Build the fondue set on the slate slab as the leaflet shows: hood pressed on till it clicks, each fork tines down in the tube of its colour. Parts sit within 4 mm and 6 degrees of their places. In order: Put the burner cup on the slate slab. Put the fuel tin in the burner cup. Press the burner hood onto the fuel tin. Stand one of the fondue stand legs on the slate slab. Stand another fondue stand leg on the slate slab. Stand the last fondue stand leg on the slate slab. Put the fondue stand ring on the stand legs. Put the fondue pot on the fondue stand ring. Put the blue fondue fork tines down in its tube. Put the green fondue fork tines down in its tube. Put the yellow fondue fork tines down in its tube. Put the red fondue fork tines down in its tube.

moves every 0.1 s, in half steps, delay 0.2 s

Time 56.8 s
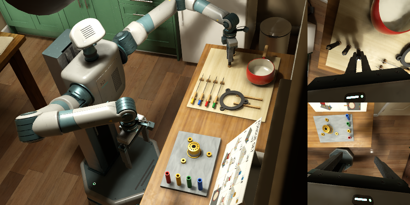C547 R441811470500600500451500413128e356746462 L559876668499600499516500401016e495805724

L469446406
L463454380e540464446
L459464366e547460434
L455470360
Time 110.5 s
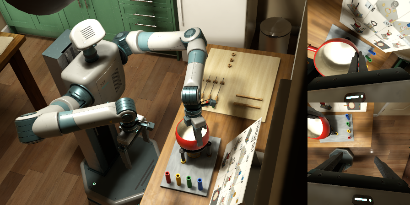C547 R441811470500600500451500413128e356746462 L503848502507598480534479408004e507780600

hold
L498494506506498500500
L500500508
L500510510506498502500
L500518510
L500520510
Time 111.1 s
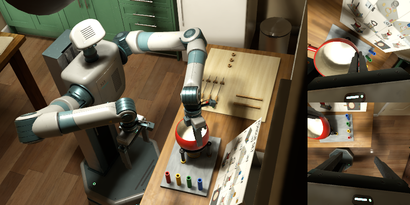C547 R441811470500600500451500413128e356746462 L503848502507598481535480408004e506780600

L500518508
L500512506
L498508506
hold
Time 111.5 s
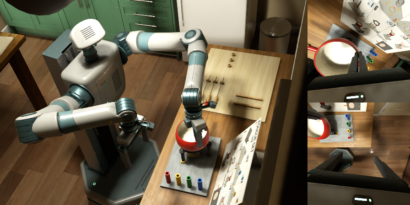C547 R441811470500600500451500413128e356746462 L504852503506598481535480408004e507782600

hold
hold
L498500504498500500526
hold
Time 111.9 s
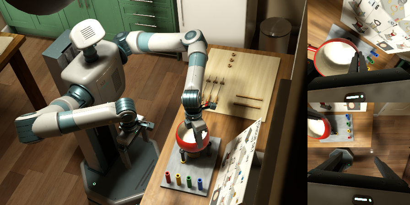C547 R441811470500600500451500413128e356746462 L504853503507598482535481408004e507782600

hold
hold
hold
hold
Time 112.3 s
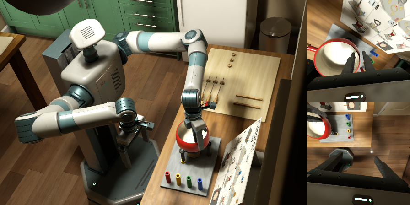C547 R441811470500600500451500413128e356746462 L503853503507598481535480408030e508783600

hold
L500498504
L502500506
hold
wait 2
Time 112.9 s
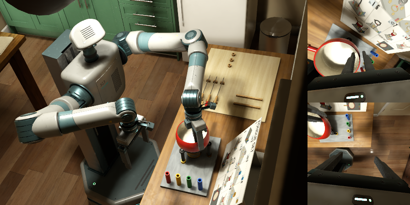C547 R441811470500600500451500413128e356746462 L504853503507598481535480408030e508783601

hold
L498476508e494482498
L494452512e494474506
L486420522e490452514
L476402532
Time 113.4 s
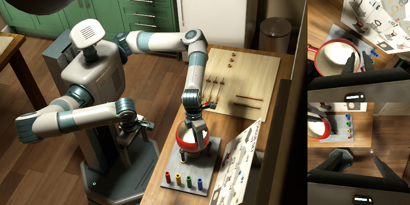C547 R441811470500600500451500413128e356746462 L504851504507598481535480408030e507781601

L470396538
L466404538
L470420532
L478438524
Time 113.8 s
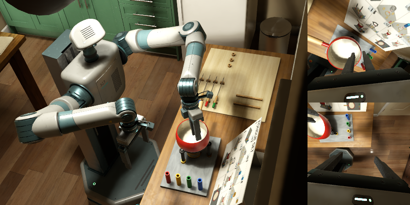C547 R441811470500600500451500413128e356746462 L500836508507598481535480408030e506772606

L486460516
hold
hold
hold
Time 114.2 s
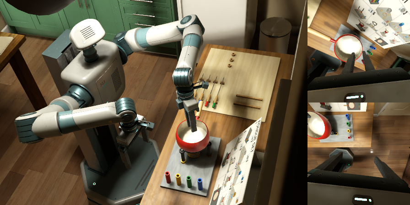C547 R441811470500600500451500413128e356746462 L497829511507598481535480408030e505767608

hold
B500502501
B499508505
B498518511
B497529517
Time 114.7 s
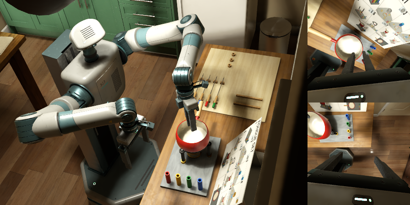C547 R442812470500600500452500412128e357746463 L498828512507598482535480408030e505767610

B497538522
B496547527
B495554532
B493560536
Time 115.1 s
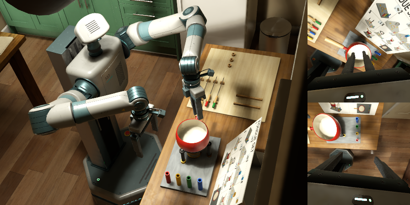C547 R456811489500600500457500410128e372745476 L509828534508598482541480411030e511767632

B493564539
B492568541
B492571543
B491573544
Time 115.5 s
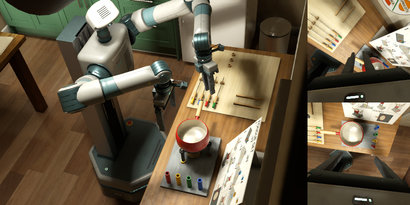C547 R478811523500600500467500406128e396745501 L526828574510598483550480416030e517767671

B492572543
B492570542
B493567540
B493562538
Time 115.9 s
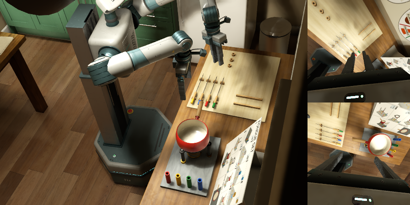C547 R498811565500600500479500402128e419746532 L540828621512598484560480423030e518767716

B494556534
B495550530
B496542525
B497533520
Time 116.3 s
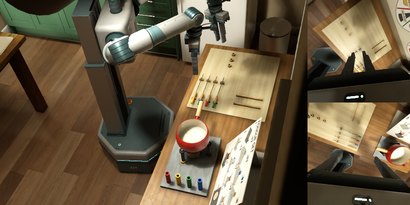C547 R511811600500600500489500401128e435746560 L546828660513598485568480429030e516767752

B497524515
B499514509
hold
hold
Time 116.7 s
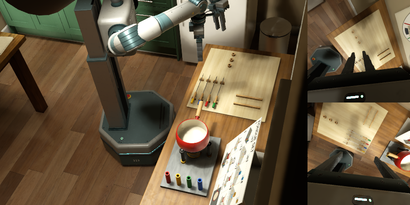C547 R515811617500600499494499400128e442746573 L548828679514598486571480432030e513767768

hold
hold
hold
hold
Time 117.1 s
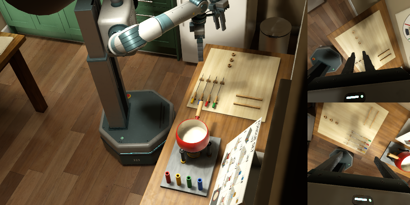C547 R515812615500600500494500400128e442746572 L548829677514598486571480432030e513767768

hold
hold
hold
R492504488500508502500
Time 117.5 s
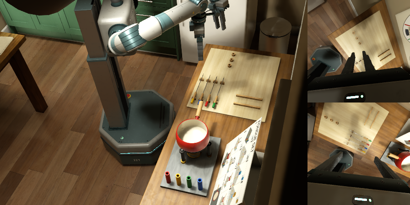C547 R515811616500600500494500400128e442746573 L548828678514598486571480432030e513767769

R488514476500518504500
R484532468500530508500
R484550466502540510500
R484562474504546512500 L498498502
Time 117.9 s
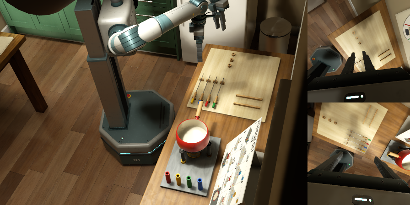C547 R514813613498600500486500401128e441747571 L548828678514598486571480432030e513767768

R488566480504548514500
R488566488504550514500
R492564494506550512460
R492562498506550512460
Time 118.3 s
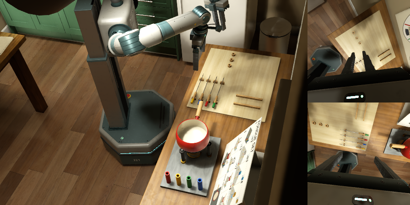C547 R513823609491600504462500407128e442750569 L548828678514598486571480432030e513767769

R494560500508550512460
R494556502508550512460
R496556504508550510460
R496556506508550510477
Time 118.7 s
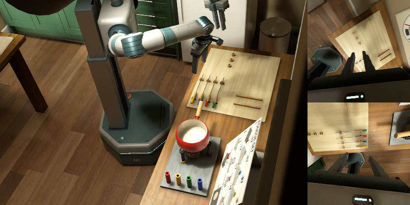C547 R512833609486599511438500421053e444753568 L548828678514598486571480432030e513767769

R496554508510552508500
R498554508512552508500
R500554506512552506500e500536476
R500554506512550506500
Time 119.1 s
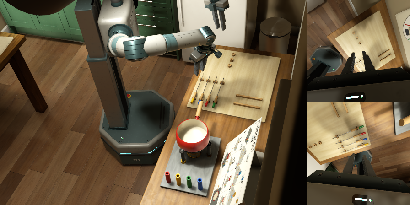C547 R512842609486597519419500441030e444756565 L548828678514598486571480432030e513767769

R500554508512550506500
R500554508514550504500
R502554510514550504500
R502556510514550502500
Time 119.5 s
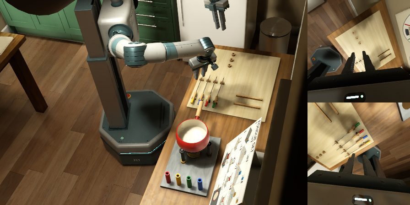C547 R512851610489595529406500465030e443761562 L548828678514598486571480432030e513767769

R504556510514550502500
R504560508514550500500
R504562508514550500500
R506564508514552500500
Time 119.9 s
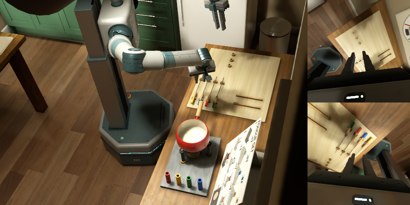C547 R513860611497592539400500492030e440767558 L548828678514598486571480432030e513767769

R506566510514550498500
R506568508512548498500
R506566508510544496500
R504558506508536496500
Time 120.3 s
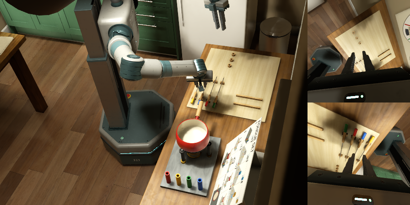C547 R514871612508589545402500519030e437772554 L548828678514598486571480432030e513767769

R502548504506526496500
R500530502504516498500
hold
R498504502
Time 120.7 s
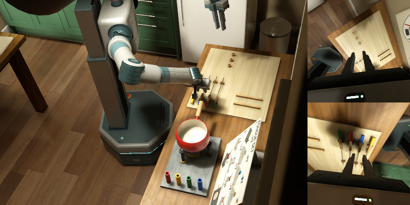C547 R515880613517587546406500535030e437775552 L548828678514598486571480432030e513767769

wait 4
R498496504
hold
hold
hold
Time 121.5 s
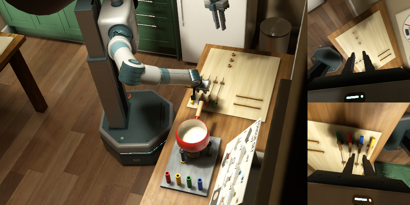C547 R515881613518587546407500536030e437776552 L548828678514598486571480432030e513767769

R498496502
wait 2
R498512502
R498526502
R498536500
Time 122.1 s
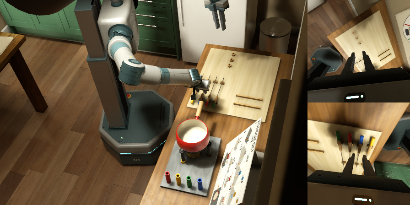C547 R515881613518587546407500536030e437776552 L548828678514598486571480432030e513767769

R498538500
R498532500
R498524502
hold
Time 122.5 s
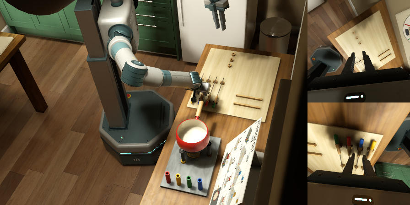C547 R515887613518587546407500536030e440778552 L548828678514598486571480432030e513767769

hold
hold
R498498502500500500470
hold
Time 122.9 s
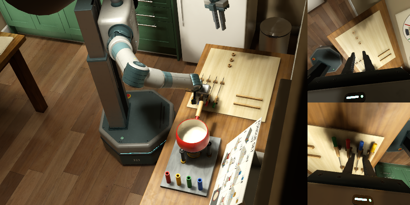C547 R515888613518587546407500536030e440779552 L548828678514598486571480432030e513767769

hold
hold
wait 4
R494476500500498500500
R488454496500496500500
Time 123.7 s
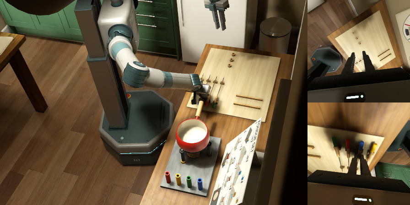C547 R515888613518587546407500536011e440779552 L548828678514598486571480432030e513767769

R468434480500490500500
R446426462500486500500
R428428447500480500500e388536465
R421434441500478500500e392530473
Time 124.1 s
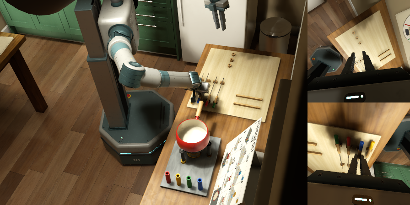C547 R511881610516587547406500533011e432779550 L548828678514598486571480432030e513767769

R417440437498476500500e404512485
R417444435498474502500e416494495
R415444431496472502500e424482503
R409442421490468504500e432464511
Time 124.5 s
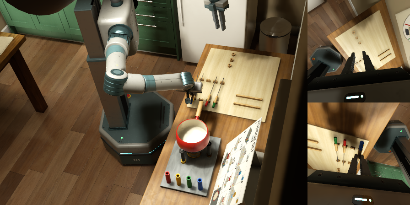C547 R500871601512586549402501521011e415782547 L548828678514598486571480432030e513767769

R405440409480466504500e438440523
R407440399470464504500e444428529
R413442395466464502500e448422536
R421444395462464502500e452428536
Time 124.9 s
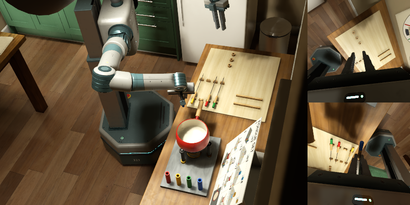C547 R486862587503590543400501504011e404774549 L548828678514598486571480432030e513767769

R429446393462466500500e454434538
R439446393460466498500
R445448391460466496500
R455448392458468494500
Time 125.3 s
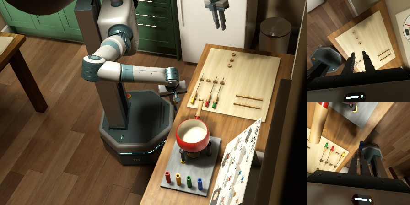C547 R475854571497597525401501486011e395764555 L548828678514598486571480432030e513767769

R463450392458468490500
R471450392458470490500
R479450392460470488500
R487450392460472486500
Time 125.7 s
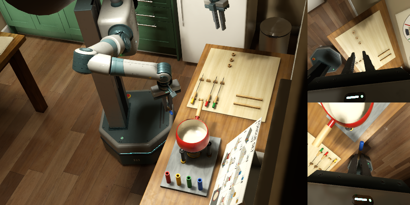C547 R469847554500600503405501468011e387758560 L548828678514598486571480432030e513767769

R495452390460472484500
R503452390460472482500
R511452390460472480500
R519452388462474478500
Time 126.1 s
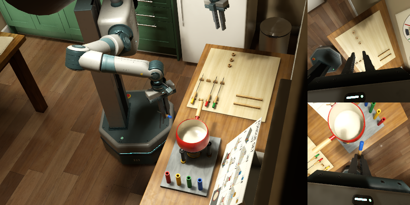C547 R468840537509598483411500454011e379757563 L548828678514598486571480432030e513767769

R527454388462474476500e470518500
R535454386462476474500
R541456388462476474500
R549454386462478472500
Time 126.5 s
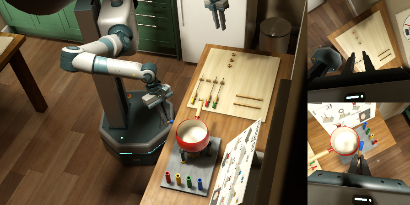C547 R472833519524591467419500442011e374759564 L548828678514598486571480432030e513767769

R557456385462478470500
R565458379462484468500
R573460375462490468500
R579466373464496468500
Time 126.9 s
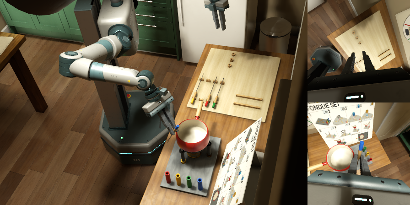C547 R480826500542578454426500432011e372766560 L548828678514598486571480432030e513767769

R583472373466498468500
R581488383470500472500
R573502397474500474500
R555520424480502480500
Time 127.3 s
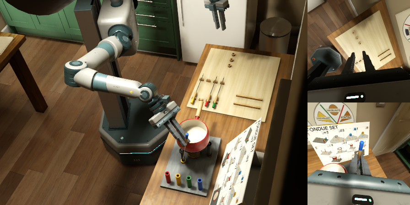C547 R493822480555561443428500430011e378775554 L548828678514598486571480432030e513767769

R536530452486502486500
R520526476
R508514492496500496500
hold
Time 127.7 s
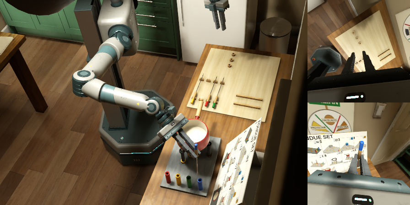C547 R500826470559551438428500431011e384783549 L548828678514598486571480432030e513767769

hold
hold
R496510500
R496520498500502498500
R496526498
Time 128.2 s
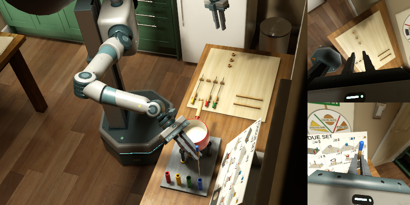C547 R501827470560550438428500431011e384784549 L548828678514598486571480432030e513767769

R498528500
R498540502
R498554504
R498574504
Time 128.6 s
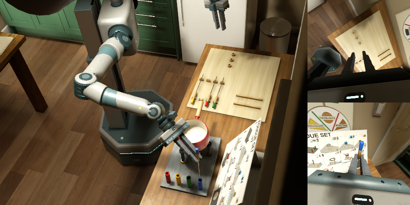C547 R501831469560550437427500431011e384786548 L548828678514598486571480432030e513767769

R498582502
R498576502
R498560502
R498536504
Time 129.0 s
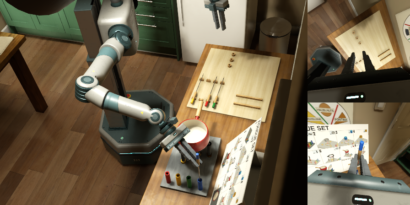C547 R501843469560550437427501431011e385791547 L548828678514598486571480432030e513767769

R498516504
hold
hold
hold
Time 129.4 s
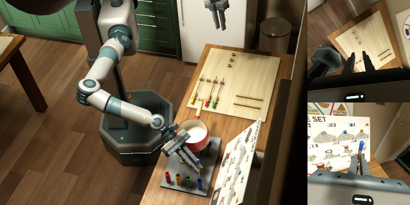C547 R501849469560550437427501431011e385793546 L548828678514598486571480432030e513767769

R498498502500500500537
hold
hold
hold
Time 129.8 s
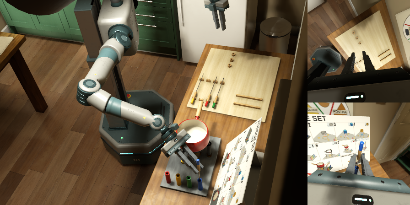C547 R501849469560550437427500431048e386793546 L548828678514598486571480432030e513767769

hold
hold
hold
hold
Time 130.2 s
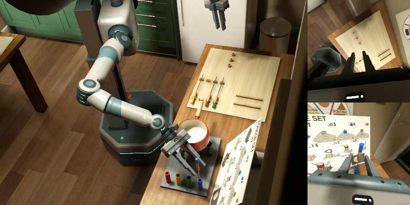C547 R501849469560550437427501431048e386793546 L548828678514598486571480432030e513767769

hold
R486478516
R472458532500502502500
R451436558506506506500
R439426581512512510500
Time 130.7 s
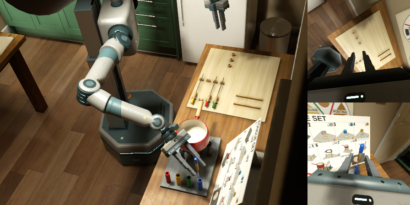C547 R500849470560550437427500431048e384791547 L548828678514598486571480432030e513767769

R433432607518518516500
R435448627522522518482
R439466641526526520500
R445482650530528522500
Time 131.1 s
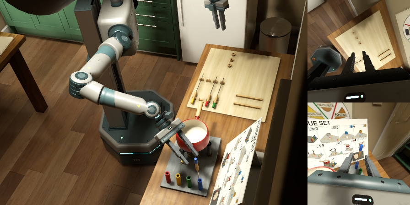C547 R491838482553557436423500436048e376780553 L548828678514598486571480432030e513767769

R453492656534530522500
R459502658536530520500
R469512660538530520500
R479518658538532518500
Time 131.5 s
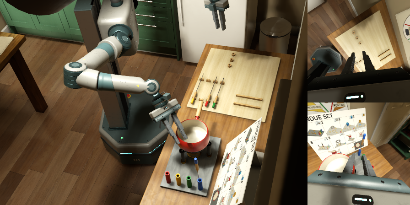C547 R483835505536571440414500449030e376772556 L548828678514598486571480432030e513767769

R491524656540532518500e572494481
R501528654540532516500
R513532650542532514500
R523536646542532512500
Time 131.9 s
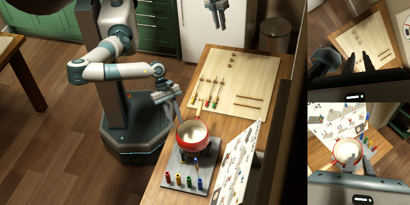C547 R480838528519584450407500464030e385770554 L548828678514598486571480432030e513767769

R535540640544534508500
R543542636544534508500
R553544630544534504500
R561544627542532504500
